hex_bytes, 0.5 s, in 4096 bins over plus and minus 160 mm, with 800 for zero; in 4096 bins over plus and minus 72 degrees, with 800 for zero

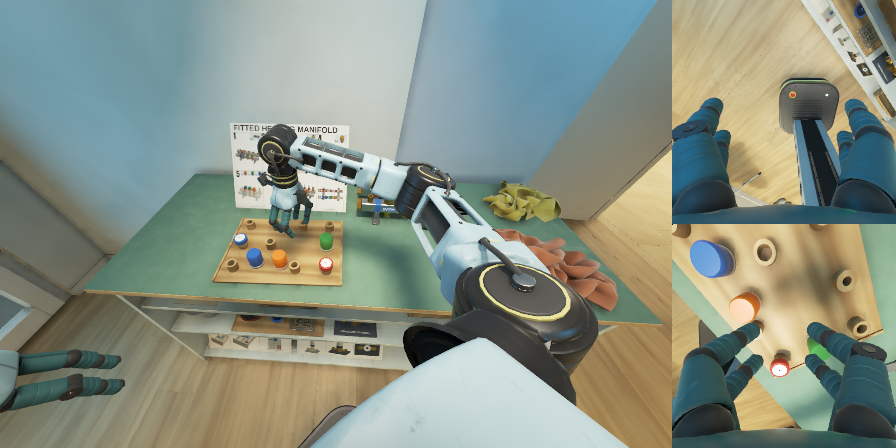R -115 421 439, 1 100 -1, 53 0 85, 44, tips 18 -30 131, 19 30 131, -19 30 131, -19 -30 131. L -346 346 33, 0 100 0, 75 0 66, 112, tips 19 66 131, 19 -66 131, -19 -66 131, -19 66 131. Base. Head -41 44. Camera 553, 0 69 72, 100 0 0

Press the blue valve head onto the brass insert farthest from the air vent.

B114909AC7F780278D9A38008008008008008008008008008008008008017F7802800800800000800800800800800800800800800800800800800800800800800
